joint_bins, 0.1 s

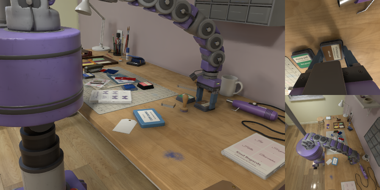R joints 21 33 2 5 0 21 -20, 656 -263 22, 0 0 -100, -7 -100 0, 67. Torso joints 181. Base. Camera -195 -835 434, 60 71 -37, 78 -62 5

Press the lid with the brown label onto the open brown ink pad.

128 129 128 127 128 129 128 157 128 128 128 128
